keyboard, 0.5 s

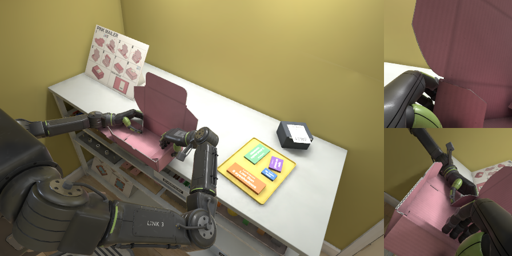R -49 690 627, -23 96 18, -76 -29 58, 35, tips 15 21 124, 21 71 125, 4 71 125, -13 71 121, -28 73 109. L -175 721 797, 83 41 -37, -54 47 -70, 47, tips 20 -16 124, 20 -78 125, 4 -78 125, -12 -73 122, -28 -75 109. Base. Camera 1565, 4 67 74, 100 -7 0

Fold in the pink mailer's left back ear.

R> a1 f12 k1 l1 x12 thumb 1 3 0 index 0 -1 1 ring 0 -5 0 little 0 -5 0 L> z3
